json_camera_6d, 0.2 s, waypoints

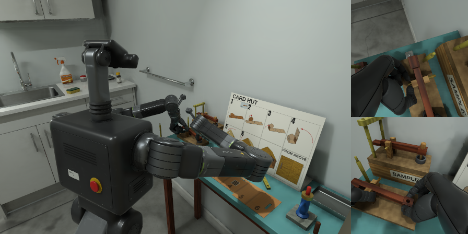R 132 112 1155, -27 60 75, 81 -27 52, 7, tips 15 32 124, 15 62 126, 7 45 63, -10 43 56, -22 42 51. L 63 90 1211, 66 73 18, 51 -26 -82, 4, tips 17 -33 106, 18 -60 107, 6 -44 66, -10 -41 59, -21 -40 53. Base. Camera 623, -5 -91 -41
{"right": {"position": [0.132, 0.112, 1.155], "rotation": [-0.518, -0.748, 0.414, 0.810, -0.274, 0.519], "gripper": 0.007, "thumb": [0.015, 0.032, 0.124], "index": [0.015, 0.062, 0.126], "middle": [0.007, 0.045, 0.063], "ring": [-0.010, 0.043, 0.056], "little": [-0.022, 0.042, 0.051]}, "left": {"position": [0.063, 0.090, 1.211], "rotation": [0.550, -0.635, 0.543, 0.511, -0.258, -0.820], "gripper": 0.004, "thumb": [0.017, -0.033, 0.106], "index": [0.018, -0.060, 0.107], "middle": [0.006, -0.044, 0.066], "ring": [-0.010, -0.041, 0.059], "little": [-0.021, -0.040, 0.053]}, "base": [0.000, 0.000, 0.000]}

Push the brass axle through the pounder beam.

{"right": {"position": [0.133, 0.112, 1.155], "rotation": [-0.518, -0.748, 0.414, 0.810, -0.274, 0.519], "gripper": 0.000, "thumb": [0.016, 0.041, 0.122], "index": [0.017, 0.053, 0.123], "middle": [0.007, 0.045, 0.063], "ring": [-0.010, 0.043, 0.056], "little": [-0.021, 0.042, 0.051]}, "left": {"position": [0.062, 0.091, 1.210], "rotation": [0.550, -0.634, 0.544, 0.511, -0.259, -0.820], "gripper": 0.000, "thumb": [0.018, -0.036, 0.105], "index": [0.019, -0.057, 0.106], "middle": [0.006, -0.044, 0.064], "ring": [-0.010, -0.042, 0.057], "little": [-0.021, -0.041, 0.052]}, "base": [0.000, 0.000, 0.000]}
